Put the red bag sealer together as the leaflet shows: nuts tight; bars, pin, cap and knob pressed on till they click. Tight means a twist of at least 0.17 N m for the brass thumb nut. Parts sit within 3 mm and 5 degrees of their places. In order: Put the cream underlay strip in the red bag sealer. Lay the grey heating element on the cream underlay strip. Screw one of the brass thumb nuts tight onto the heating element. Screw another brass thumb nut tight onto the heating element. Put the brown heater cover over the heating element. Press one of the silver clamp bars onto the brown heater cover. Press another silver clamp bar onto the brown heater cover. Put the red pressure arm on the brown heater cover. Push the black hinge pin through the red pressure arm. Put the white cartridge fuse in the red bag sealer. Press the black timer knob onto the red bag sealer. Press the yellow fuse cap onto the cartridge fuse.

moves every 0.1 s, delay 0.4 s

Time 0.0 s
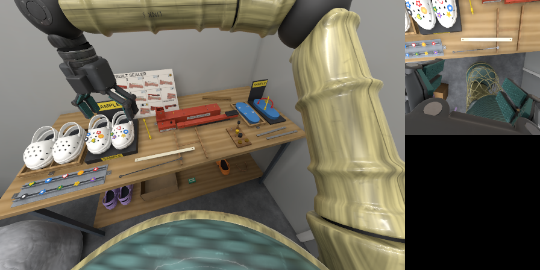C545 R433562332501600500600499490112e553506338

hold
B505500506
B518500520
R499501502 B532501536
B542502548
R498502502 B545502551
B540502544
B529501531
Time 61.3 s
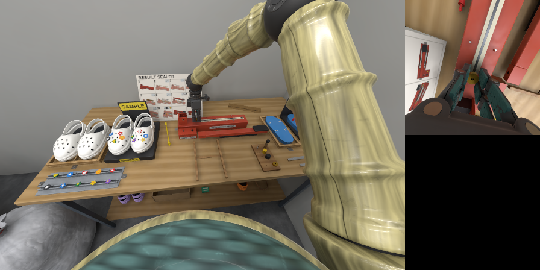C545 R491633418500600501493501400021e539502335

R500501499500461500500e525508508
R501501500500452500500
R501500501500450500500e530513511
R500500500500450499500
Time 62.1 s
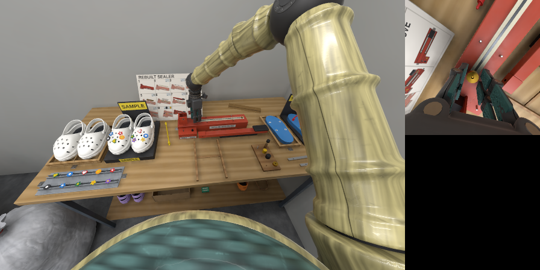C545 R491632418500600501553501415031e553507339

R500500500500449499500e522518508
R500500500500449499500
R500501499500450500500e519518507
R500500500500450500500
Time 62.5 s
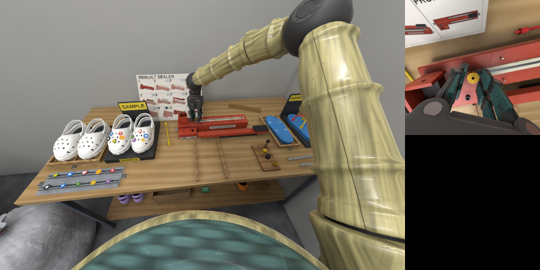C545 R491632418500600501595500468031e562512342

R500500500500449499500e516519506
R500500500500449499500
R500501500500449500500
R500500500500450500500e513516504
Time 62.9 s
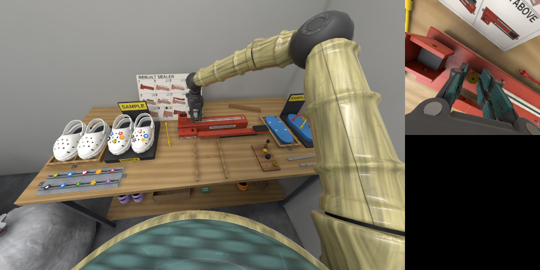C545 R491632417500600501586500552031e573522345

R500500499500449499500
R500500500500449499500e511517504
R500500500500449500500
R500500500500449500500e510515503
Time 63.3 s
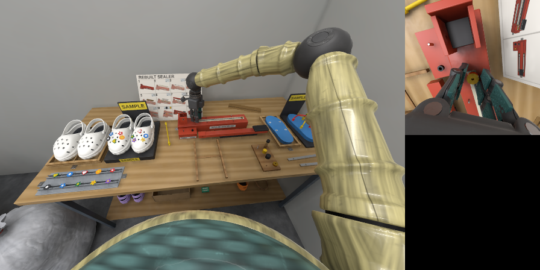C545 R491632418500600501524499597031e579529347

R500500500500450499500
R500500500500450499500e507515503
R499500500500449500500
R500500500500449500500e507513502
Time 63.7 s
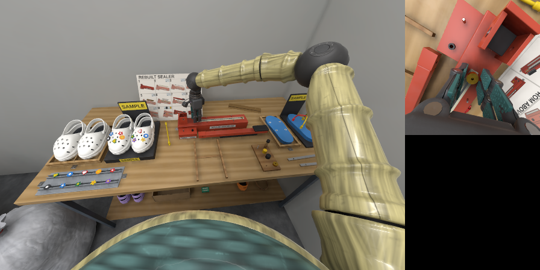C545 R491632418500600501449499586031e583536349

R500500499500449499500
R499500499500449499500e505513502
R500500500500451500500
R501501500500461500500
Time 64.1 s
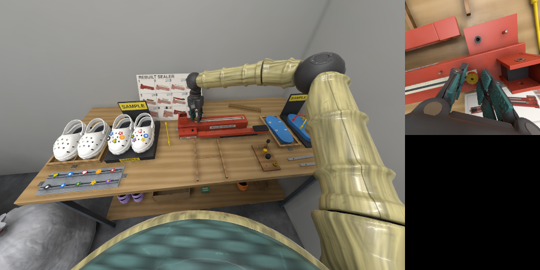C545 R491632418500600501403500526031e586542350

R500499500500473500500e502505501
R499499499500486500500
hold
R500501500
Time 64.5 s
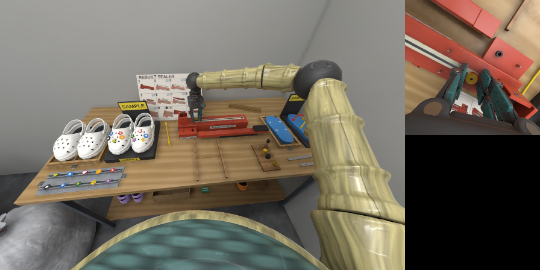C545 R491632418500600501411500454031e588546350

hold
R499500500500504499486
R499500500500522500500e498498500
R500499500500541501500
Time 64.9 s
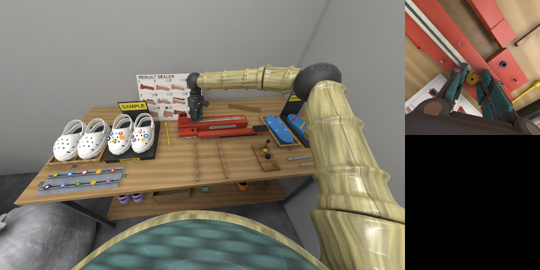C545 R491632417500600501421500438031e588547351

R500499499499549501500e496491499
R500499499499551500500
R499499499500551500495e495488498
R499499499500551501500
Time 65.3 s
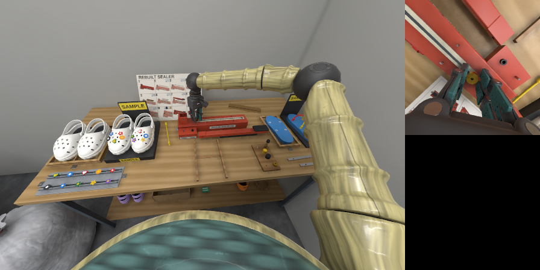C545 R491632418500600501409500458021e587545350

R499499499500551501500e495489498
R499499499500551500500
R499499499500551500500e493486497
R499499499500551501500
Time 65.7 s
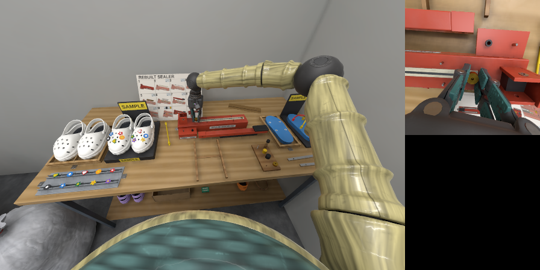C545 R491632418500600500406500534021e585540350

R499499499500551501500e492485497
R499499499500550501500
R499499499499551501500e490484496
R499499499499551501500
